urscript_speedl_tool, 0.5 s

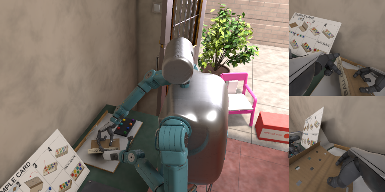R -218 1092 1048, 7 64 -77, -100 0 -10, 28, tips 16 17 124, 15 77 125, 6 44 74. L -182 1026 934, -27 57 77, 94 0 33, 0, tips 52 -87 90, 16 -55 126, 6 -44 74. Base. Camera 1117, 1 58 82, 100 -1 0

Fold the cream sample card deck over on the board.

speedl(in_tool([0.000, -0.001, 0.001, 0.00, 0.00, 0.00]), a=5) # right
rq_move(174) # right
set_thumb([-0.002, -0.001, 0.000]) # right
set_index([0.002, 0.001, 0.001]) # right
set_middle([0.000, 0.000, 0.000]) # right
speedl(in_tool([0.110, 0.029, 0.071, -0.05, -0.03, 0.05]), a=5) # left
rq_move(255) # left
set_thumb([0.000, -0.003, 0.003]) # left
set_index([0.004, 0.013, -0.005]) # left
set_middle([0.000, 0.000, 0.000]) # left
set_base([0.000, 0.000, 0.000])
